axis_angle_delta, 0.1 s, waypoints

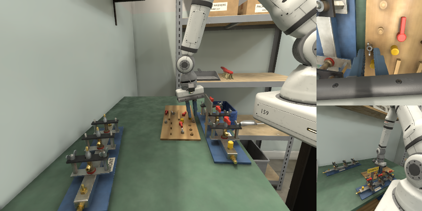R 328 -260 48, -15 3 -99, 97 -21 -16, 15. Base. Camera 643 373 320, -23 -92 -31, -97 25 -3

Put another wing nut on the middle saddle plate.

position: -0.3 0.1 -1.5; rotation: -0.72 -0.69 -0.13 0.1
base: -0.1 0.0 0.0
